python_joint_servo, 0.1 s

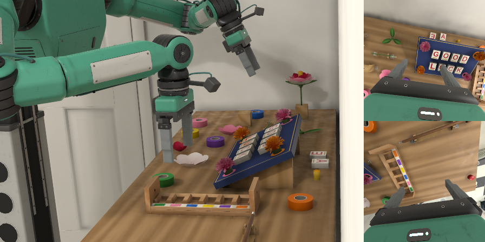R joints 57 56 -66 113 -108 94 -127, 515 -287 197, -1 -1 -100, 0 -100 1, 110. L joints 53 59 -57 125 53 -90 63, 546 289 262, 40 4 -91, 10 -100 0, 90. Torso joints 757. Base. Camera 972 -1443 578, -35 90 -25, 94 34 -8
right.servo_j([0.994, 0.972, -1.153, 1.977, -1.889, 1.636, -2.213])
right.gripper.move(0.110)
left.servo_j([0.920, 1.026, -0.986, 2.177, 0.931, -1.564, 1.096])
left.gripper.move(0.090)
torso.move(0.757)
base.move(0.000, 0.000, 0.000)

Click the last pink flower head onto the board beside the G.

finish()
